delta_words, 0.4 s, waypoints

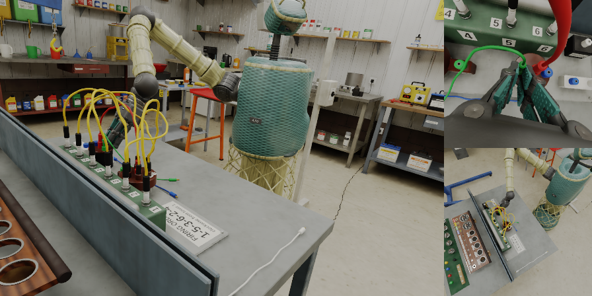R -351 355 940, -42 83 -36, -64 0 77, 10. Base. Camera 467, 4 34 94, 99 -11 0

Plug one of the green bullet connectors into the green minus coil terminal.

R left 1 up 2 tipaway 0 close 4 B500500500
